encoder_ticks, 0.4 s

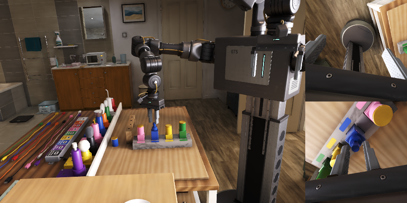R joints 103 44 -115 119 -72 1 149, 455 -302 146, 0 0 -100, 24 -97 0, 27. L joints 152 32 -118 127 -65 46 -164, 380 220 432, 0 0 -100, 23 -97 0, 110. Torso joints 765. Base. Camera 1113 508 580, -60 -74 -30, -77 64 -5
3222,2546,741,3400,1229,2056,3748,27,3779,2409,709,3489,1306,2570,178,110,765,0,0,2048

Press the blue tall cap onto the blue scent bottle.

3243,2561,715,3208,1230,2125,3690,47,3780,2409,708,3487,1305,2571,176,110,763,0,0,2048
